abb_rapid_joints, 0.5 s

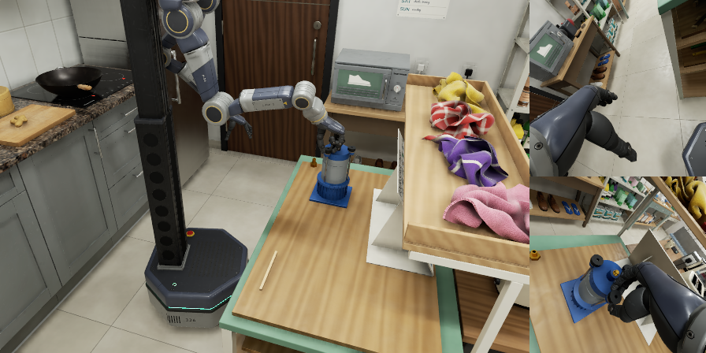R joints 5 23 11 81 18 -73 -37, 556 -248 1030, 0 0 -100, 94 33 0, 21, tips 14 27 125, 24 64 126, 7 64 126, -10 40 66, -21 39 59. L joints 2 -39 12 80 35 -5 -26, 191 289 797, 0 0 -100, -96 -29 0, 96, tips 15 12 123, 21 -106 124, 4 -106 125, -13 -107 122, -28 -104 102. Torso joints 815. Base. Camera 370 -1440 1655, -2 85 -53, 100 4 2
T_ROB_R: MoveAbsJ [5.4,22.7,11.4,80.8,17.5,-73.0,-37.2], vmax, fine, tool0;
T_ROB_R: g_MoveTo 21.5;
T_ROB_R: Set_thumb [13.9,27.3,124.9];
T_ROB_R: Set_index [24.3,63.6,126.0];
T_ROB_R: Set_middle [6.6,63.9,125.5];
T_ROB_R: Set_ring [-9.8,40.5,66.0];
T_ROB_R: Set_little [-21.3,38.6,59.4];
T_ROB_L: MoveAbsJ [1.7,-39.3,12.4,79.6,35.2,-5.0,-25.7], vmax, fine, tool0;
T_ROB_L: g_MoveTo 96.0;
T_ROB_L: Set_thumb [15.0,12.0,123.1];
T_ROB_L: Set_index [21.1,-105.7,124.2];
T_ROB_L: Set_middle [4.0,-106.2,125.3];
T_ROB_L: Set_ring [-12.6,-106.9,121.5];
T_ROB_L: Set_little [-28.2,-104.4,102.2];
Set_torso [815.1];
Set_base [0.0,0.0,0.0];

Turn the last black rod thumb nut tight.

T_ROB_R: MoveAbsJ [-23.3,23.5,27.7,81.9,-31.9,-72.2,35.9], vmax, fine, tool0;
T_ROB_R: g_MoveTo 4.3;
T_ROB_R: Set_thumb [17.3,49.4,118.8];
T_ROB_R: Set_index [22.3,52.7,122.0];
T_ROB_R: Set_middle [5.8,54.2,122.3];
T_ROB_R: Set_ring [-9.8,40.5,60.8];
T_ROB_R: Set_little [-20.8,39.4,54.8];
T_ROB_L: MoveAbsJ [1.9,-39.3,12.4,79.8,35.1,-5.2,-25.8], vmax, fine, tool0;
